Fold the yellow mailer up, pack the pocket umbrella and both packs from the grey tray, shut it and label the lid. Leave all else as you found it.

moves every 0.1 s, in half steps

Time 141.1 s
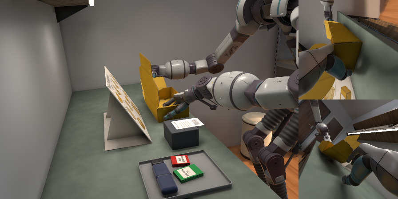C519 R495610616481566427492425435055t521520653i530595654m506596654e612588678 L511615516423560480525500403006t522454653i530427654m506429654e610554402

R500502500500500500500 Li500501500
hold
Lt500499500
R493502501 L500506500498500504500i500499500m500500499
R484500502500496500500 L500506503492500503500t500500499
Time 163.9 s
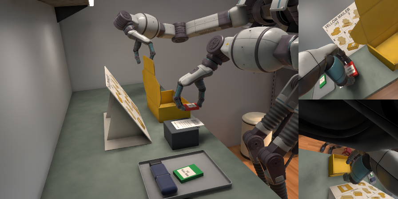C519 R488556579494598480595500468039t521528653i530588655m506588654e548527660 L536589484499600500599501513054t521481653i529407654m506407655e625524386

L498494618499494498500e380566558
L491496619499494498500e374566573
L485498618499494498500e375564584
L480498617500494500500e379560592
L474496616500494500500e383554601
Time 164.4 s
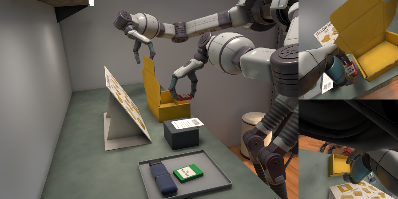C519 R488556579494598480595500468039t521528653i530588655m506588654e548527660 L533587513499600500598501519054t521481653i529407654m506407655e595540404

L470500615e391548607
L466500615499496498500e399540611
L464502614500494500500e409534614
L464502614500494500500e418528617
L466506613500496500500e429526614
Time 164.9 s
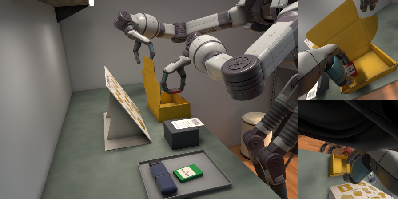C519 R488556579494598480595500468039t521528653i530588655m506588654e548527660 L524588542501600500597499523054t521481653i529407654m506407655e570550432

L466508613e437522612
L472516598e452518595
L478522573501500502500e470516569
L488522543e487512538
L495512516
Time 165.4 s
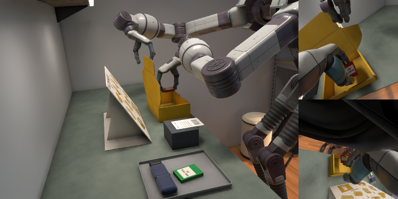C519 R488557579494598480595500468039t521528653i530588655m506588654e548527660 L519592561501600500597499524054t521481653i529407654m506407655e559555453

hold
hold
hold
L482538496
L468578492500498500500
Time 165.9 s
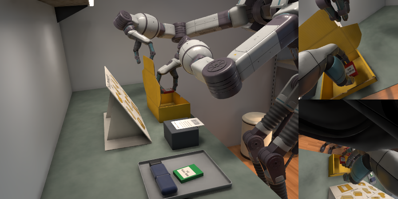C519 R488556579494598480595500468039t521528653i530588655m506588654e548527660 L517594561500600500597500524054t521481653i529407654m506407655e560555453

L469608489e525534493
L478604492e522532496
L489580496e518526497
L497552500e514522499
L497522500e507508499
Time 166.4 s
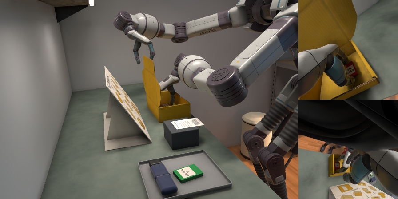C519 R488556579494598480595500468039t521528653i530588655m506588654e548527660 L512616559500600500597500524054t521481653i529407654m506407655e565563453

Lt501477496i500514498m500508498
Lt500492499i500505499m500503499
Lt500501500i500499500m500499500
L502502499
Li500499500m500499500
Lt500500499i500499500m500499500
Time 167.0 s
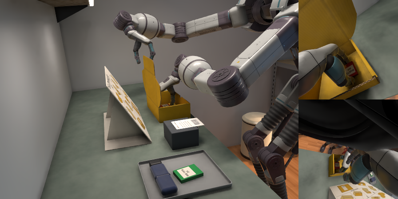C519 R488556579494598480595500468039t521528653i530588655m506588654e548527660 L512617559500600500597500524058t521483653i530405655m505405655e565563452

Lt500502500i500497500m500497500
Lt500504500i500496500m500496500
Lm500495500
Lt500501500
Li499500500
hold
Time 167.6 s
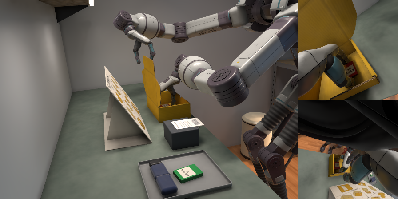C519 R488556579494598480595500468039t521528653i530588655m506588654e548527660 L513617559500600500597500524065t521486653i529401654m505400654e565563452

Li500501500m500499501
hold
L500488500
L500464500
L504436502t500499500e484476499
L511416504t500498500m500501499e478468502
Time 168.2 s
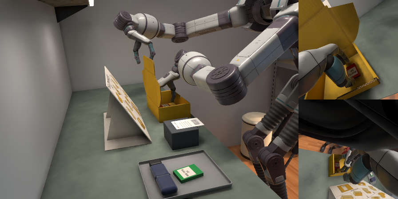C519 R488556579494598480595500468039t521528653i530588655m506588654e548527660 L513608559500600500597500524065t521486653i529402654m505400655e564561452

L522416483t500502500i500495500m500497499e488466484
L534434446t500504500i500493500m500495499e511472449
L543454411499502498500m500495500e534472413
L546462399499508498500e549468394
L546466396499516498500e560460382
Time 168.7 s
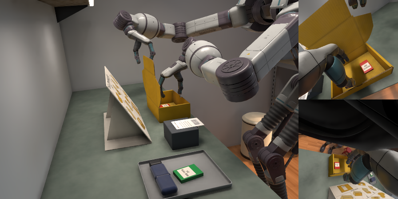C519 R488556579494598480595500468039t521528653i530588655m506588654e548527660 L522594543500600500598500521074t521489653i529395654m505395654e568553438

L544470397500524500500e574454374
L542476394500530500500e590448372
L541478393499530498500e603440372
L538482389499530498500e615434378
L537488391502530499500e627430383
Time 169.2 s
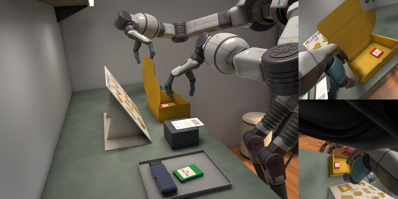C519 R488556579494598480595500468039t521528653i530588655m506588654e548527660 L532588516499600499600501496074t521489653i529395654m506395654e590540407

L533494389502532499500e639430395
L524494388502532499500e643422407
L516496384502530499500e641416421
L508498383502530499500
L499500382502530499500
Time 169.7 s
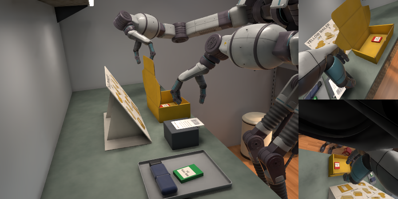C519 R488556579494598480595500468039t521528653i530588655m506588654e548527660 L537587488500600500595500470074t521489653i529395654m506395654e624521385

L492498382501530502500
L488500383501530502500
L482500382502530499500
L478500383502530499500
L473502384500530500500
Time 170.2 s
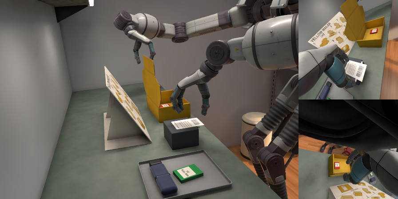C519 R488556579494598480595500468039t521528653i530588655m506588654e548527660 L534587459500600501584501446074t521489653i529395654m506395654e645509380

L472504385500530500500
L470504386500530500500
L470504389500530500500
L468506391500530500500
L468508391500530500500
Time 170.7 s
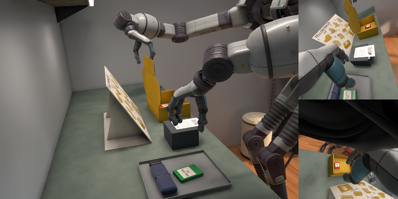C519 R488556579494598480595500468039t521528653i530588655m506588654e548527660 L526588431499600501567501426074t521489653i529395654m506395654e648508380

L468512391500530500500
L468520391500530500500e456516506
L468530393499530498500
L474536411497530500500
L485546441497530500500
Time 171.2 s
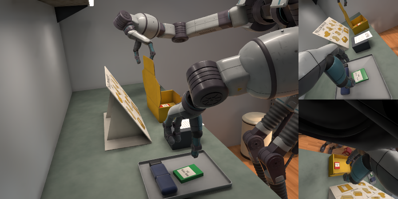C519 R488556579494598480595500468039t521528653i530588655m506588654e548527660 L519595406499600502545503411074t521489653i529395654m506395654e637513381

L491538469497524500500
L497522490
L499506498497504500500
L501500502
hold
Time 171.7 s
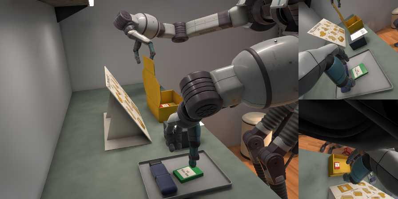C519 R488556579494598480595500468039t521528653i530588655m506588654e548527660 L519598404499600502538502407074t521489653i529395654m506395654e632516383

hold
hold
L506518508
L513534517500498500500
L515548519
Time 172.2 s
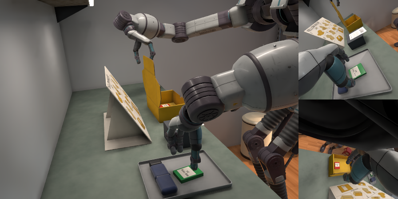C519 R488556579494598480595500468039t521528653i530588655m506588654e548527660 L520603406499600501538502408074t521489653i529395654m506395654e633517383

L509548515500498500500
L506552511
L503552508
L502548503
L502540499e490508503
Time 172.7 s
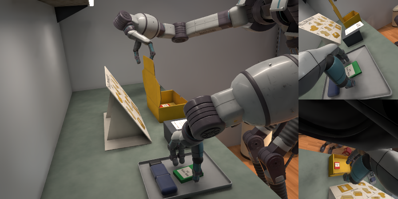C519 R488556579494598480595500468039t521528653i530588655m506588654e548527660 L521615408500600502539502408074t521489653i529395654m506395654e632520383

L502524499
hold
hold
Lt500496500i500502500m500502500
Lt500493500i500505500m500505500
hold
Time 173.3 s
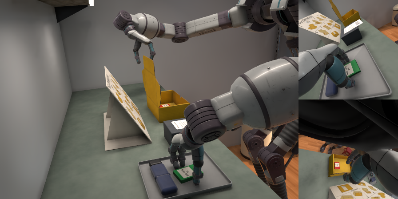C519 R488556579494598480595500468039t521528653i530588655m506588654e548527660 L522617408500600501539501408073t521489653i529396654m506396654e631520384

Li500505500m500505500
Lt500495500i500505500m500505500
hold
Lt500495500
Lt501500500i501500500
Lt501493500i500504500m500502500
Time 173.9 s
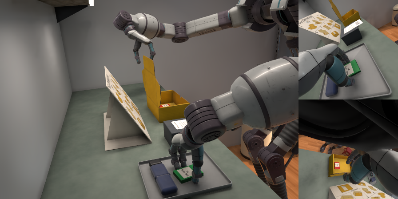C519 R488556579494598480595500468039t521528653i530588655m506588654e548527660 L522617408500600501539501408060t521484653i530404655m506403654e631520384

Lt501485499i500510499m500505499
Lt502476497i500515498m500508498
Lt500499500i500497500m500499500
Lt500496500i500502500m500501500
Lt501482497i500512498m500506499
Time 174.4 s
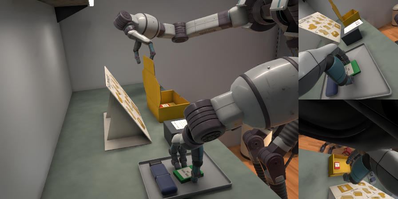C519 R488556579494598480595500468039t521528653i530588655m506588654e548527660 L521617408500600501539501408053t521479653i530406654m506405654e631520384

Lt502470493i500522495m501511497
Lt503465491i500523494m501511497
Lt503464491i499523494m500512497
hold
hold
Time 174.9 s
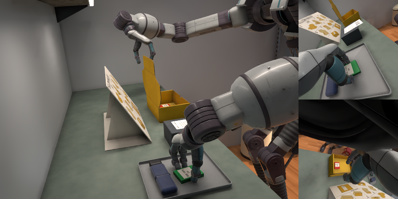C519 R488556579494598480595500468039t521528653i530588655m506588654e548527660 L522617408500600501539501408049t521478653i529409654m505408654e631520384

hold
L498484501
L499462506
L504434528
L509420554
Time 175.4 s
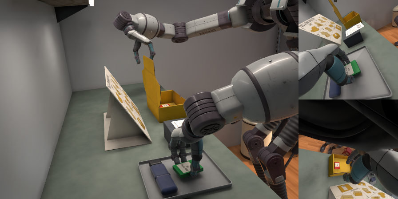C519 R488556579494598480595500468039t521528653i530588655m506588654e548527660 L521612408500600501539501408049t521478653i529409654m505408654e633518383

L514420580500502500500
L517432591500504500500
L522450600502504499500
L523460601502504499500
L527468606502504499500e502488499
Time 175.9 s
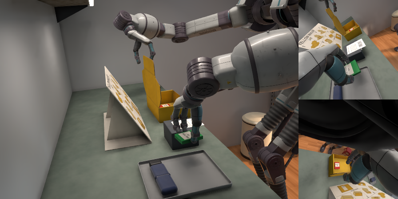C519 R488556579494598480595500468039t521528653i530588655m506588654e548527660 L526595432500600501537501407049t521477653i529409654m505408654e638513381

L528474608500506500500
L532482609
L532490609502506499500
L529490609
L525492610503504500500
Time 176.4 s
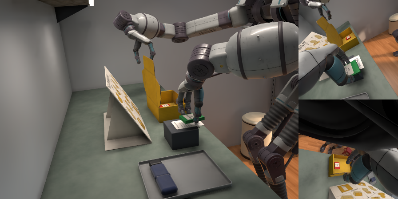C519 R488556579494598480595500468039t521528653i530588655m506588654e548527660 L533590459500600500533500406049t521477653i529409654m505408654e636513382

L520492611501504502500e462510509
L517492613500506500500
L511492613500506500500
L507494613502506499500
L497496614
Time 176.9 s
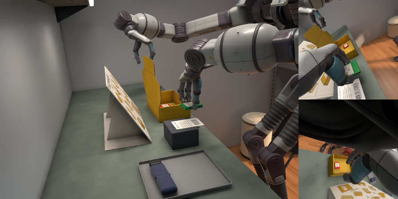C519 R488556579494598480595500468039t521528653i530588655m506588654e548527660 L537588488500600500529500404049t521477653i529409654m505408654e623518385

L491496613502504499500e414528536
L484496613500504500500e408528541
L477496611501506502500e406526548
L473500612
L469502610500504500500
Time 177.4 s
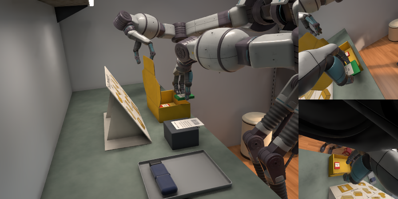C519 R488556579494598480595500468039t521528653i530588655m506588654e548527660 L533587513500600500525500403049t521477653i529409654m505408654e600526397

L469508610
L467512604e414528569
L475520582e437522556
L483524553
L493518523
